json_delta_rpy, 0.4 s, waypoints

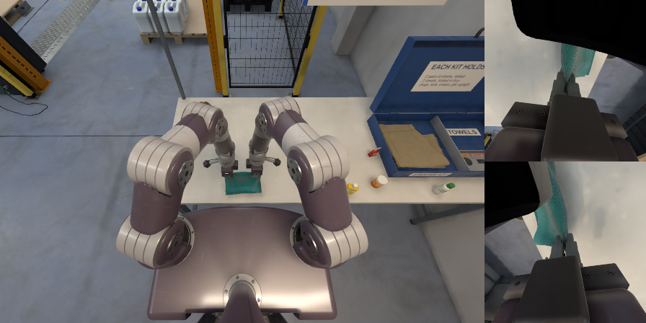R 392 -64 887, -8 0 -100, 100 0 -8, 9. L 387 64 887, -7 0 -100, -100 1 7, 9. Base. Head 0 62. Camera 8 0 1746, 47 0 -88, 0 -100 0

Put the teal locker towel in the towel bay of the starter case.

{"right": {"position": {"x": -51.9, "y": -10.0, "z": 132.3}, "rotation": {"roll": 0.0, "pitch": -2.3, "yaw": 0.1}, "grip": 0.05}, "left": {"position": {"x": -48.4, "y": -9.6, "z": 132.8}, "rotation": {"roll": -0.2, "pitch": -2.5, "yaw": 0.0}, "grip": 0.05}, "base": {"forward": 0.2, "left": 0.0, "turn_left": 0.0}}
